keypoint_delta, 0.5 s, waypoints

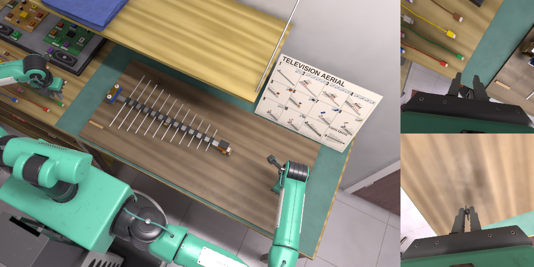R 359 1264 318, -1 100 0, 63 1 77, 12. L -544 1221 685, 1 100 1, 99 -1 -14, 28. Base. Camera 1343, 4 92 40, 100 -4 0

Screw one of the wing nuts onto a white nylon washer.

R415470558512500505489500492 L500500500 B500500500
